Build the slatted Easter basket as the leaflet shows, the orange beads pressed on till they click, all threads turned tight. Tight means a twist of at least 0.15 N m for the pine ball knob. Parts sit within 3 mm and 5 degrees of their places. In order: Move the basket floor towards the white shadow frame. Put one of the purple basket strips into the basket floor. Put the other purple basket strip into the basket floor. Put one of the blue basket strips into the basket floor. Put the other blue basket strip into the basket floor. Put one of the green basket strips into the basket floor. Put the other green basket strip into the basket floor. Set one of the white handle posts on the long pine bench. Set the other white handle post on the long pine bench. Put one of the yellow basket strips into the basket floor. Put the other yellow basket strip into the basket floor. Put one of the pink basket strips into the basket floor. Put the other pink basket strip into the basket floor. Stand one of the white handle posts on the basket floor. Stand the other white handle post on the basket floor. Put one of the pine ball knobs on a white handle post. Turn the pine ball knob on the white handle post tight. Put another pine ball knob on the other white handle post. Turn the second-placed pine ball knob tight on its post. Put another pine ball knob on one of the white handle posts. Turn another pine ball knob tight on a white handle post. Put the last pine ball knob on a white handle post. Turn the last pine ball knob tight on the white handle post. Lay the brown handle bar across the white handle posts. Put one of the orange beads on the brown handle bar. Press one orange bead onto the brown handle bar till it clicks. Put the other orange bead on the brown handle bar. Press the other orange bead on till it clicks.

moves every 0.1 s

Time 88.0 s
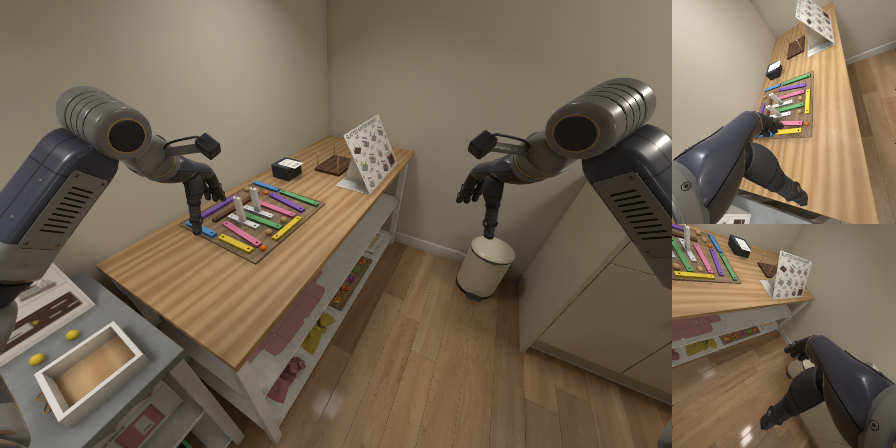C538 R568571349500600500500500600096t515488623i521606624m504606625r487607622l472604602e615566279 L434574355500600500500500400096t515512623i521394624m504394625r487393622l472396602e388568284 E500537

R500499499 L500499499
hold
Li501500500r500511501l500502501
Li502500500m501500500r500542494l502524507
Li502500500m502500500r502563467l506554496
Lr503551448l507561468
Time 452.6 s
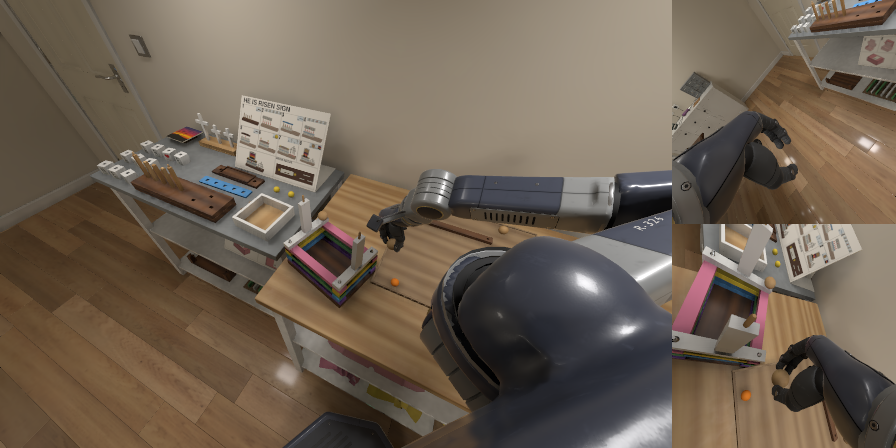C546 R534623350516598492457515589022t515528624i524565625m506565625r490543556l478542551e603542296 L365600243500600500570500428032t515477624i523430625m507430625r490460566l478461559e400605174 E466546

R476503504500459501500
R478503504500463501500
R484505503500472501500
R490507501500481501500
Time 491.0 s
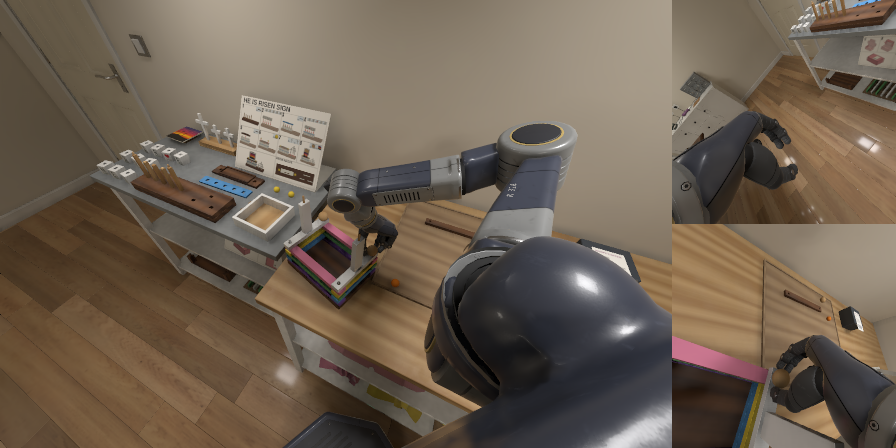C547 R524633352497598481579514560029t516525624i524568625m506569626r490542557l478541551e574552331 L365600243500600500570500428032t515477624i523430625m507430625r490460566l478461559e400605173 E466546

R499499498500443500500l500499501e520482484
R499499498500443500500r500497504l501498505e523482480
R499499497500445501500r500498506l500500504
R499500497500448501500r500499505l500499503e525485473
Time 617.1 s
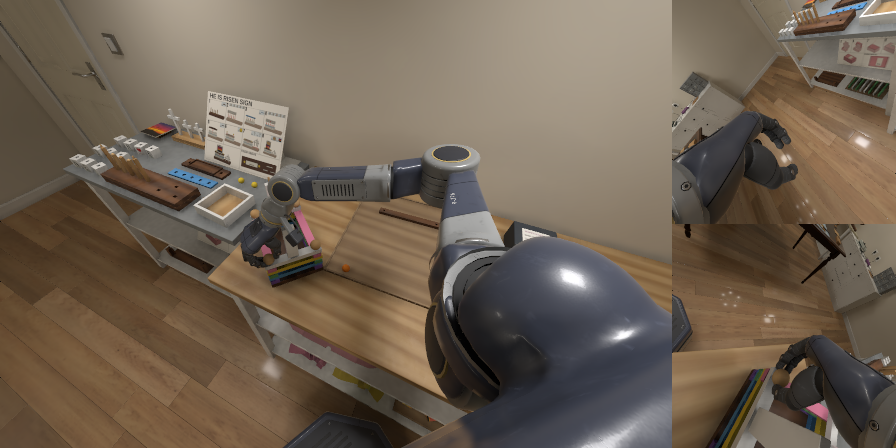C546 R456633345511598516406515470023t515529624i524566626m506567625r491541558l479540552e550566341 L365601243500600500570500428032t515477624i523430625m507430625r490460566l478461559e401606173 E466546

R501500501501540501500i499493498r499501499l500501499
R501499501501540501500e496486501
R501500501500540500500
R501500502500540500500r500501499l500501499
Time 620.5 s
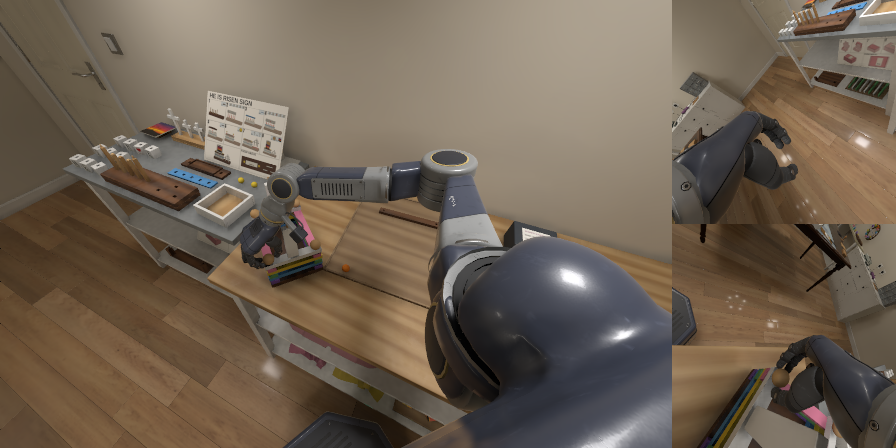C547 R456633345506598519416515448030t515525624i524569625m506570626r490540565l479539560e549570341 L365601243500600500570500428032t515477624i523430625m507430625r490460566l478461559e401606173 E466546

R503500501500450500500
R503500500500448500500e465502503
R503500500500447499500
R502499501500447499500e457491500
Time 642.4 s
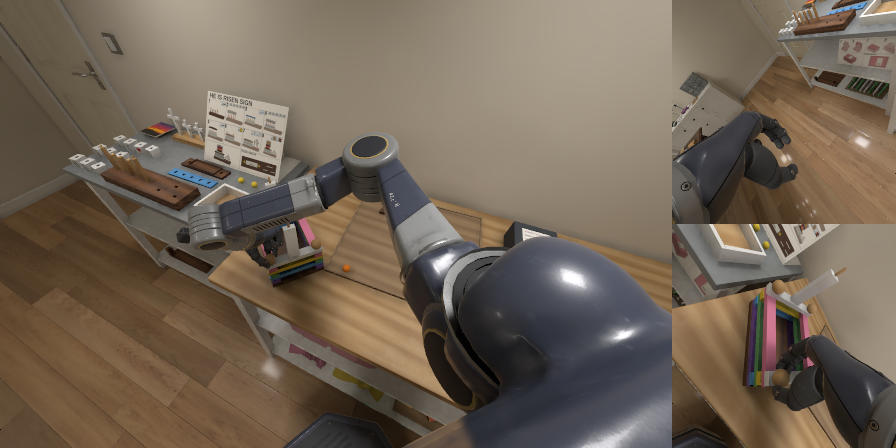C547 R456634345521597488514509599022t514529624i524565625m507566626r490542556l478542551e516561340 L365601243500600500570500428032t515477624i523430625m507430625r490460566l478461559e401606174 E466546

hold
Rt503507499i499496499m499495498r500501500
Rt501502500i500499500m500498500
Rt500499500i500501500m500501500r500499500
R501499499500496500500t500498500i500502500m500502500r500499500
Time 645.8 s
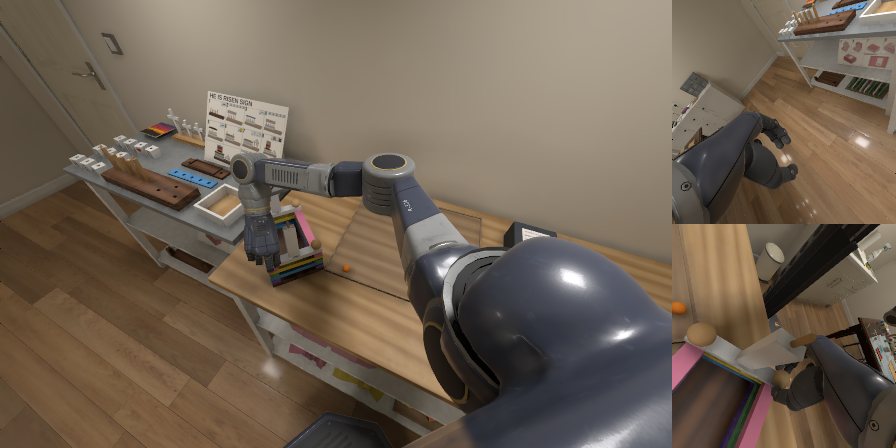C547 R457634346484598509531514406024t515527625i524564626m507567626r490540566l478539560e524570341 L365601243500600500570500428032t515477624i523430625m507430625r490460566l478461559e401606174 E466546

Rt500501499i500497499m500499499
R501499500500501500500t501506499i499496499m500497499
Rt501511497i499495498m500495498r500500497l501500498
R501499499500512500500t501513497i499494498m499493498e509498501
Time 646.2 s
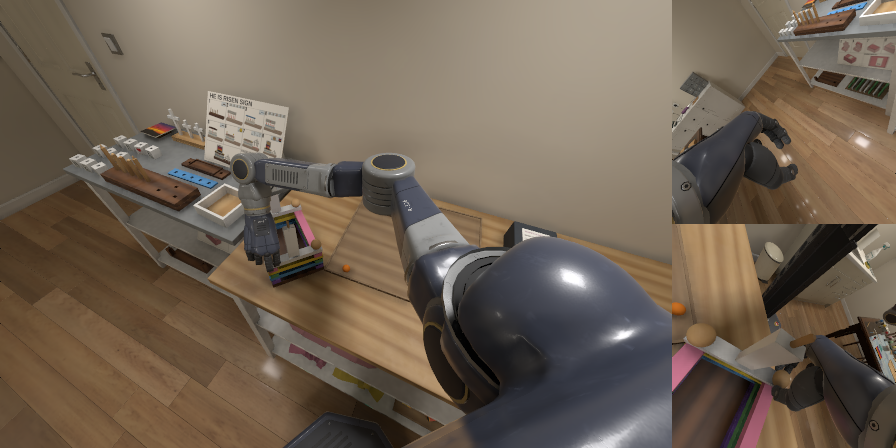C547 R457634346485598510528514405022t515528624i524563626m507566626r490540564l479539559e524570341 L365601243500600500570500428032t515477624i523430625m507430625r490460566l478461559e401606174 E466546

R501499498500533500500i499493498r500500497l501501497
R501499498500547501500r500500497l501500497e536505503
R500499499500551501500
R500499499500552501500r500500497l500500498e538501499
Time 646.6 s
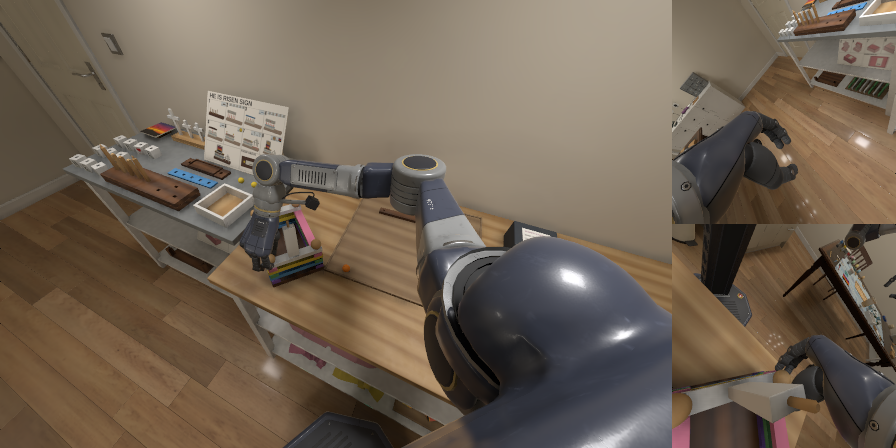C547 R457634345493598517470514406021t514528624i524563626m506566626r490540561l479539556e537571342 L365601243500600500570500428032t515477624i523430625m507430625r490460566l478461559e401606174 E466546

R500499500500553501500
R500499500501551501500t502511497m500493497r500501497l500500498e529489498
R500499500501547501500
R500499501500544501500r500501498l500501498e510477500
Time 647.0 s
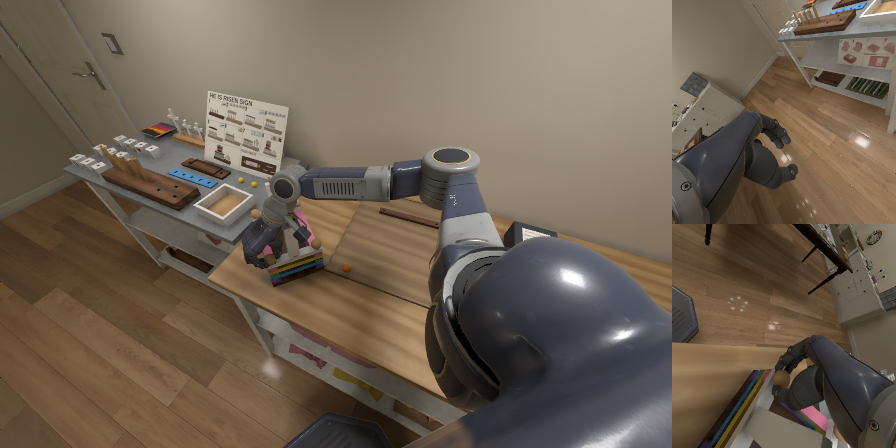C546 R457634345508598517410514460021t515528624i524563626m506566626r490541558l479539553e550567341 L365601243500600500570500428032t515477624i523430625m507430625r490460566l478461559e401606174 E466546

R500499501500541500500
R500499501501539500500e498481501
R500500501501538500500r500501499l500501499
R500499501501538500500
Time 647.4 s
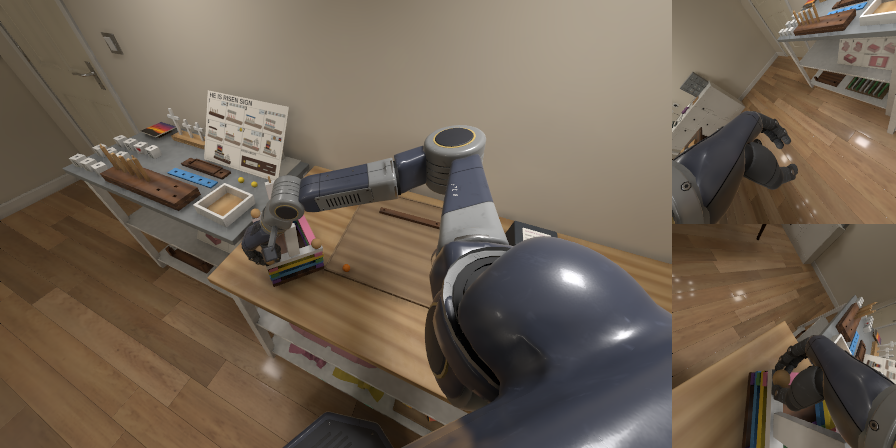C546 R456633345516598510402514517021t515528624i524563626m506566625r490541557l478541552e550558341 L365601243500600500570500428032t515477624i523430625m507430625r490460566l478461559e401606174 E466546

R501499501501539500500
R501500501501543500500r499501499l500501499
R501500501500549500500e471504503
R501500501501552499500
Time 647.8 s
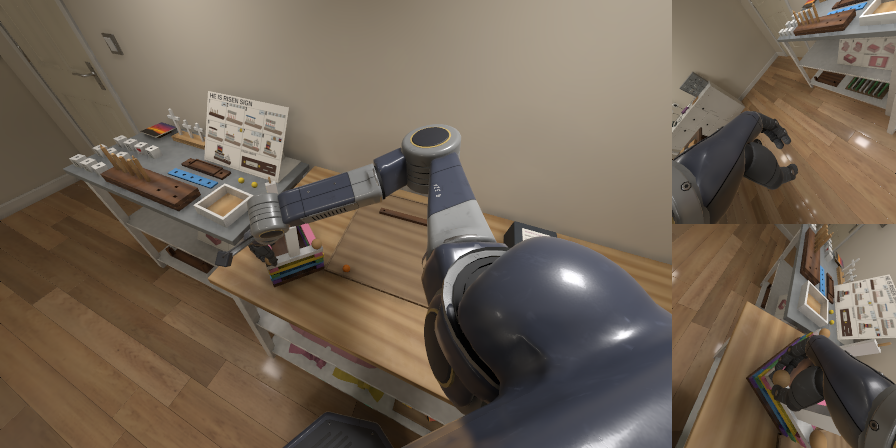C547 R456634345519598498435514575021t515529624i525562626m506566625r490542556l478542551e541559342 L365602243500600500570500428032t515477624i523430625m507430625r490460566l478461559e401607174 E466546

R501500501503553498500e454505499
R500500500505553496500
R500500500505552493500e447507492
R501499499504538494500
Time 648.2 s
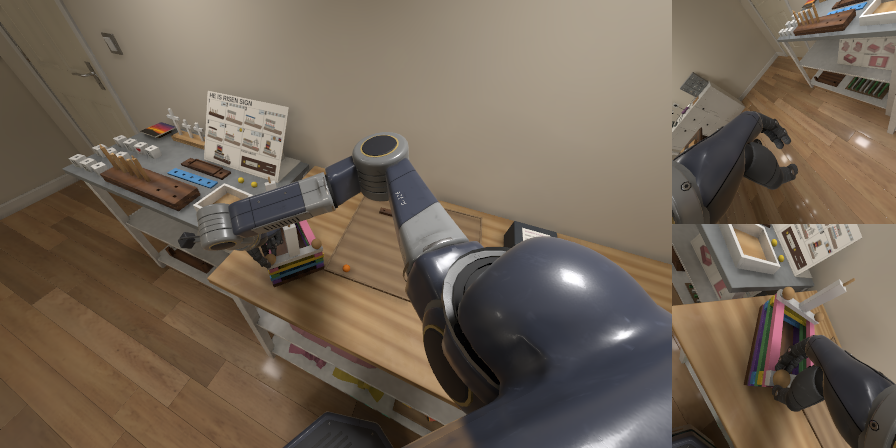C547 R456633346521597489506509599021t514529624i525562626m506567626r490542556l478542551e520561341 L365601243500600500570500428032t515477624i523430625m507430625r490460566l478461559e401606173 E466546

R501499498502517497500
hold
hold
Rt502509498r500501500
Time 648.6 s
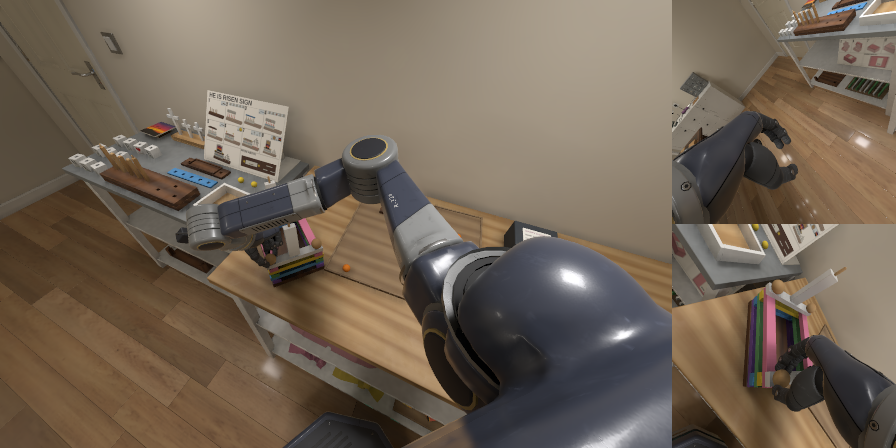C547 R456633345521597489515508599021t514529624i525563626m506567626r490542556l478542551e516562339 L365601243500600500570500428032t515477624i523430625m507430625r490460566l478461559e401606173 E466546

Rt501505499i499497499m500496499
Rt499500500i500501500m500501500r500499500
R502500498t500498500i500502500m500502500r500499500
R503500499t500497500i500502500m500503500
R503500499500499500500t500496500i500503500m500503500
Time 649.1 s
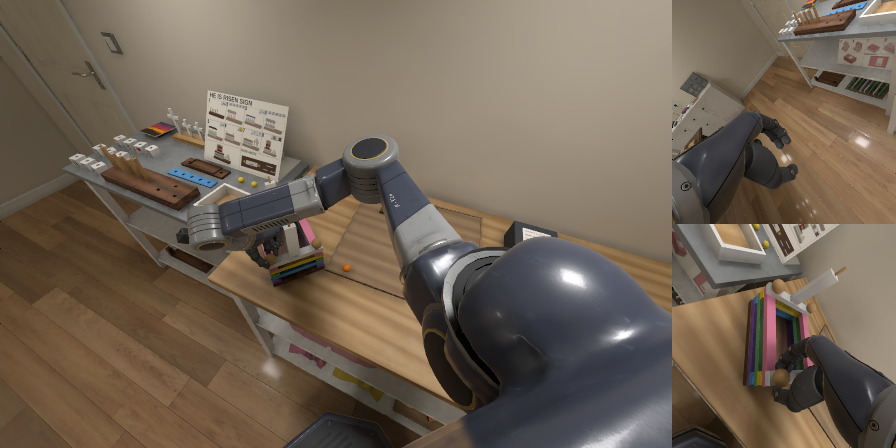C547 R456633345521597489514508599027t514526624i525566626m506570626r490542556l478542551e516562340 L365601243500600500570500428032t515477624i523430625m507430625r490460566l478461559e401606174 E466546

Ri500503500
Rm500501500
R501499500499496501500
R502499500497478503500i499503499m500499499r500499502l500499501
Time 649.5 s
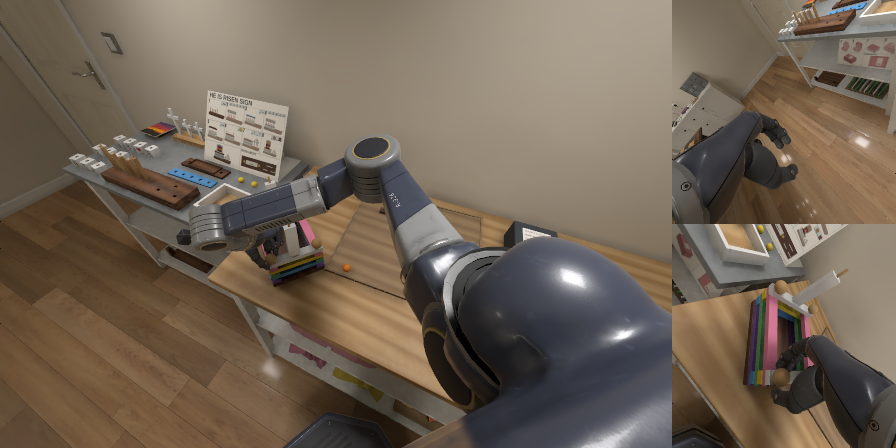C546 R456634345521597489507510599031t514524624i525569626m506572626r490542556l478542551e517562340 L365601243500600500570500428032t515477624i523430625m507430625r490460566l478461559e401606174 E466546

R503499500496460506500t501499500i499502499r500499506l501498505e540492508
R503499500495451506500r500499505l500498504
R503499499496448504500l501498504e546492503
R502500499498447502500r500500502l501499504
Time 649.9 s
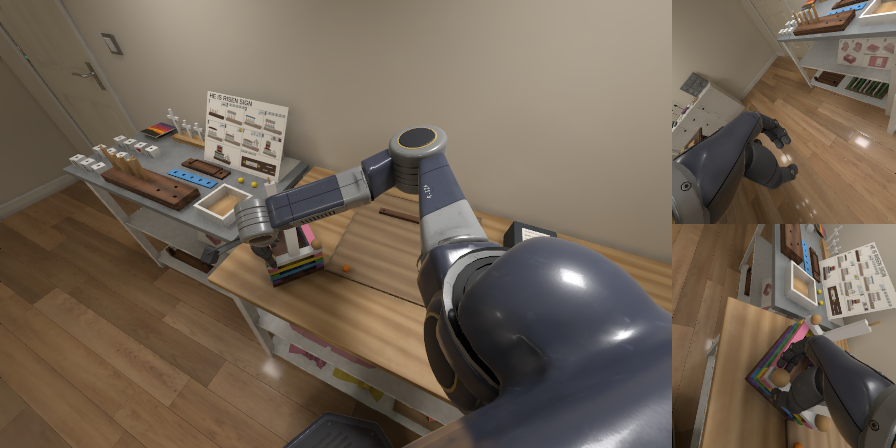C547 R456634345520598498437514577032t515524624i524571625m506571625r490541561l478539556e535559342 L365601243500600500570500428032t515477624i523430625m507430625r490460566l478461559e401606174 E466546

R502500499499448501500r500500502l501499504e536495498
R501499499499454501500r500500502l500500503e525490497
R501499499500459501500r500500502
R502499500500462501500r500500502e514501498
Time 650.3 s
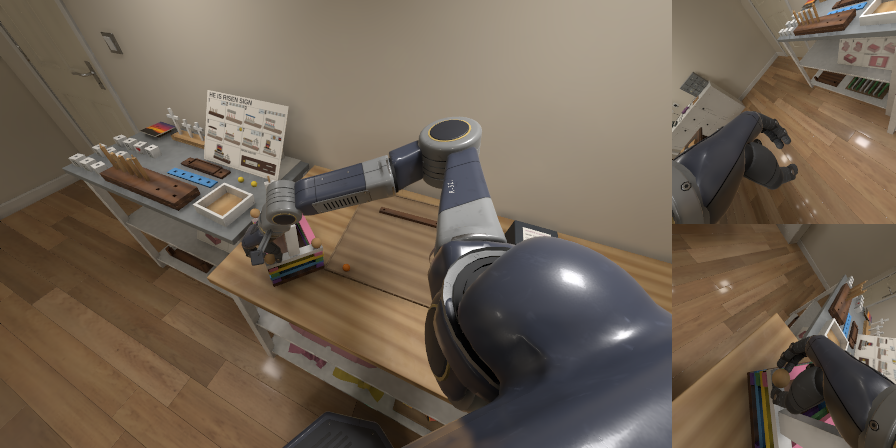C547 R457633345518598510405515527032t515524624i524571625m506571625r490541564l478539559e547555342 L365600243500600500570500429032t515477624i523430625m507430625r490460566l478461559e400605174 E466546

R502498500499463501500r500500502
R502499500499464501500
R502500499500462500500e504531499
R501500500500458500500e497541498
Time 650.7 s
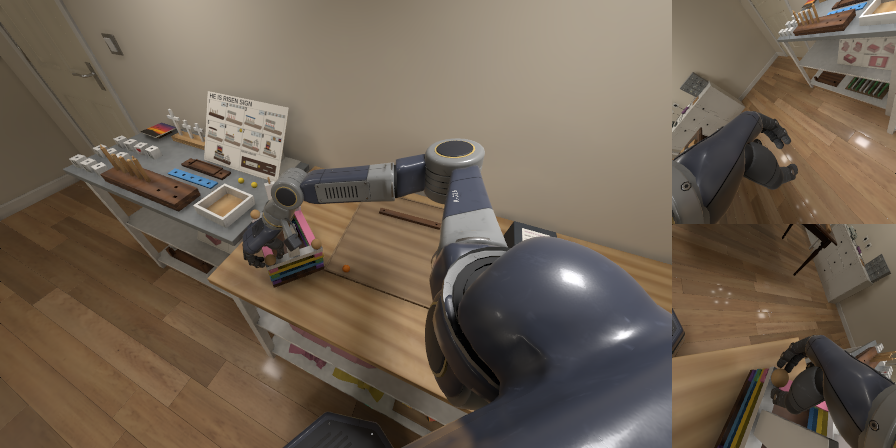C547 R457634346509598517408514464032t515524624i524571625m506571625r490541566l478539559e551563341 L365601243500600500570500428032t515477624i523430625m507430625r490460566l478461559e401606174 E466546

R502500500500455500500
R502500499500451500500
R502500499500448500500
R502500500500447500500e461500503
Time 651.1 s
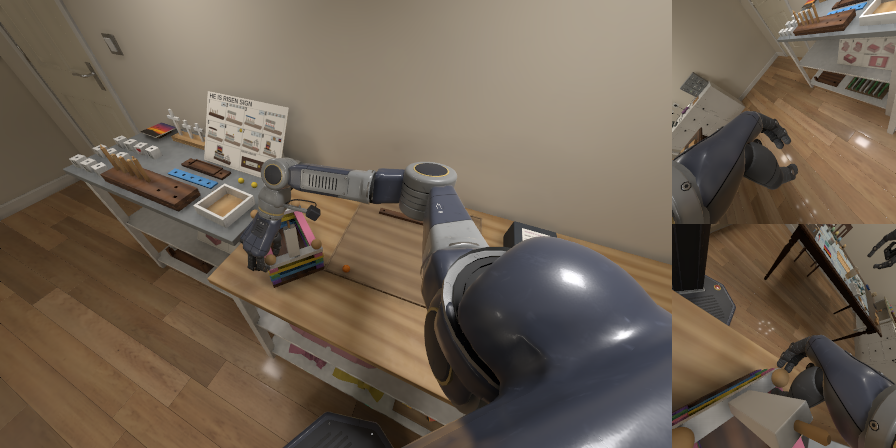C547 R457634346494598517457513411032t515524624i524571625m506571625r490541566l478539559e543574341 L365601243500600500570500428032t515477624i523430625m507430625r490460566l478461559e401606174 E466546

R502500500500447499500
R502499500501447499500e456488500
R501499501501451500500
R501499501501470500500e473491498
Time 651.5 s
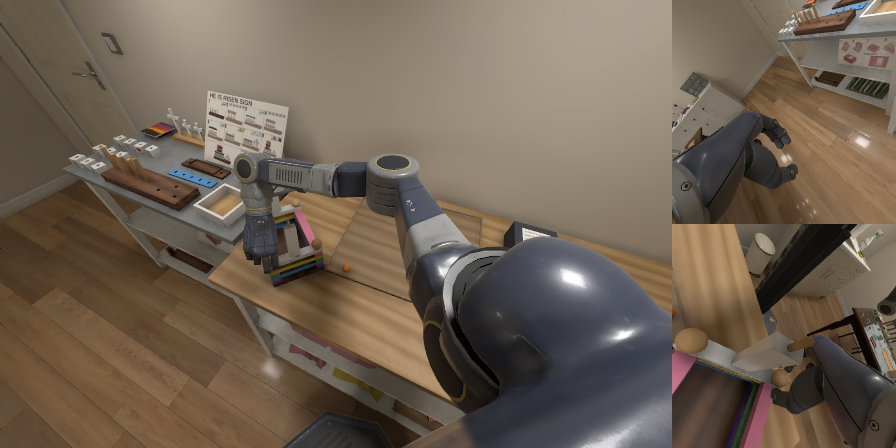C547 R457634346484598510523513404032t515524624i524571625m506571625r490541566l478539559e526571341 L365601243500600500570500428032t515477624i523430625m507430625r490460566l478461559e401606173 E466546

hold
hold
R502500500500500500500
hold
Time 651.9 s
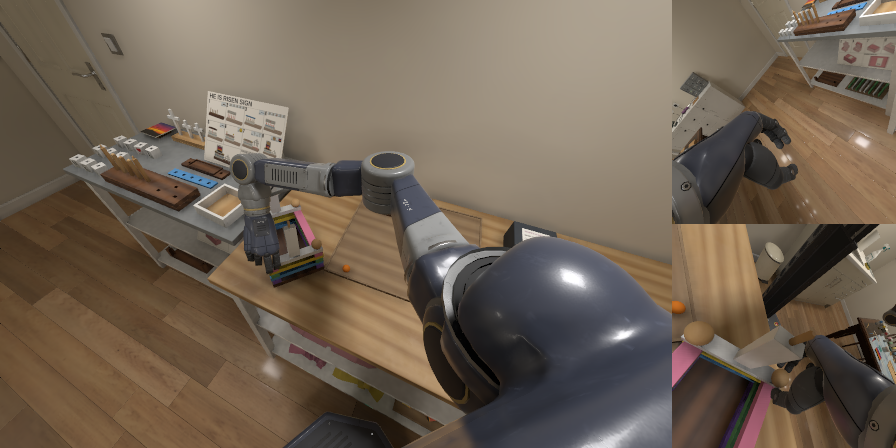C547 R457634346484598509531514406032t515524624i524571625m506571625r490541566l478539559e523569341 L365601243500600500570500428032t515477624i523430625m507430625r490460566l478461559e401606173 E466546

hold
R501499499t500503500i500497500m500496500
R502499499501500500500t500504500i500496500m500495500
Ri500496500m500495500
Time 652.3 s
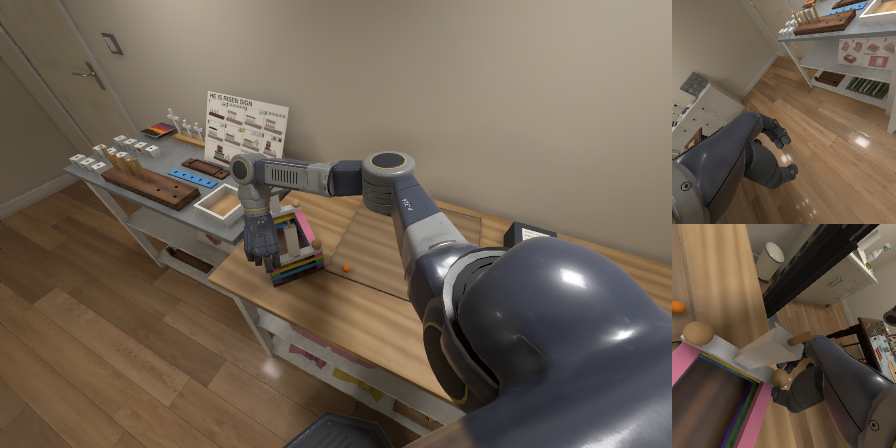C547 R457634346484598510531514406026t515526624i524568625m506567625r490541566l478539559e524569341 L365601243500600500570500428032t515477624i523430625m507430625r490460566l478461559e401606174 E466546

Rt500503500i500496500m500495500
Rt500499500i500496500m500495500
Rt501500500i499500500m500499499
Rt501507498i499498499m500497498r500500499l501500499
R501500500500503500500t501514497i499496499m500495498r500500497l501500497
R501499500500514500500t501516496i499493498m500493497
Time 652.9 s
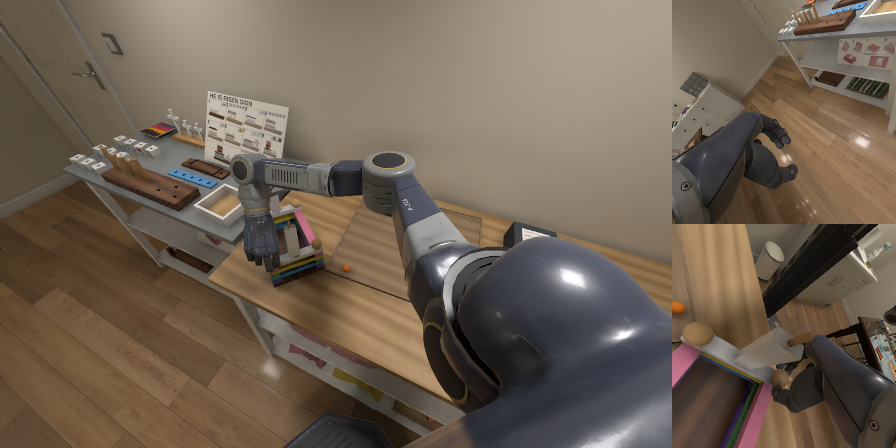C547 R457634346484598510530514406023t515528624i524566625m506565625r490541564l479539558e524569341 L365601243500600500570500428032t515477624i523430625m507430625r490460566l478461559e401606174 E466546

R502499499500525500500t501514496r500500497
R502499499500530500500i499492498m500491497r500500497l501501498e522504502
R501499499500532501500t502514496l501501498
R501499499500532501500r500500497l500501498e524502501
